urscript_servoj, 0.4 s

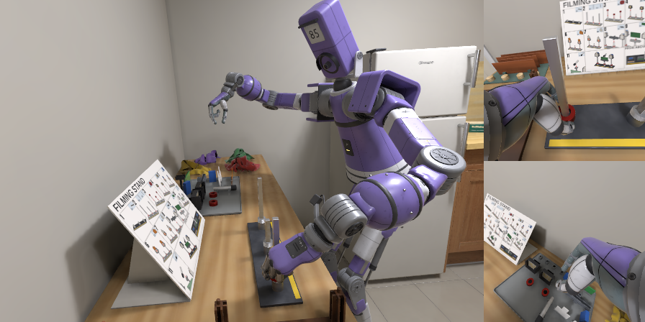R joints 116 71 -69 103 -94 74 -141, 527 -289 1162, 0 26 -97, 100 0 0, 11, tips 15 28 124, 15 65 125, 6 43 74, -10 41 65. L joints 44 60 -22 74 89 -46 -1, 536 415 855, 4 -42 -90, -100 -10 0, 21, tips 16 -22 124, 15 -73 125, 6 -44 64, -10 -42 57. Torso joints 451. Base. Camera 737 929 1283, -24 -94 -25, -96 26 -6
servoj([2.0302, 1.2327, -1.2020, 1.8034, -1.6340, 1.2974, -2.4672]) # right
rq_move(225) # right
set_thumb([0.015, 0.028, 0.124]) # right
set_index([0.015, 0.065, 0.125]) # right
set_middle([0.006, 0.043, 0.074]) # right
set_ring([-0.010, 0.041, 0.065]) # right
servoj([0.7641, 1.0543, -0.3854, 1.2937, 1.5586, -0.8010, -0.0205]) # left
rq_move(198) # left
set_thumb([0.016, -0.022, 0.124]) # left
set_index([0.015, -0.073, 0.125]) # left
set_middle([0.006, -0.044, 0.064]) # left
set_ring([-0.010, -0.042, 0.057]) # left
set_torso([0.451])
set_base([0.000, 0.000, 0.0000])

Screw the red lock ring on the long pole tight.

servoj([2.0300, 1.2324, -1.2019, 1.8023, -1.6333, 1.2971, -2.4682]) # right
set_index([0.016, 0.065, 0.125]) # right
set_ring([-0.010, 0.041, 0.066]) # right
servoj([1.1643, 0.8455, -0.4494, 0.7195, 1.6892, -1.2981, -0.7885]) # left
rq_move(197) # left
set_thumb([0.016, -0.021, 0.124]) # left
set_index([0.015, -0.074, 0.125]) # left
set_middle([0.006, -0.043, 0.064]) # left
set_ring([-0.010, -0.041, 0.057]) # left
set_base([0.000, 0.000, 0.0003])
